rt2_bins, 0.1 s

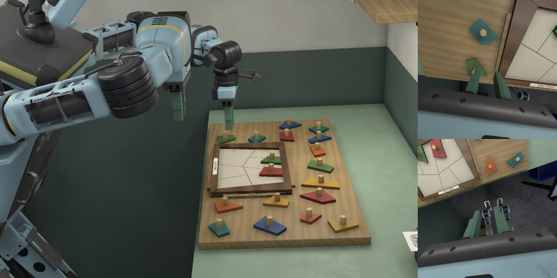R 424 21 255, 0 0 -100, 0 -100 0, 30. L 498 398 87, 1 -1 -100, 1 -100 1, 30. Base. Camera 720 -1514 799, -14 92 -37, 99 13 -6

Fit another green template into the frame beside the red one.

0 128 128 128 128 128 128 186 124 135 125 128 128 128 186 128 128 128
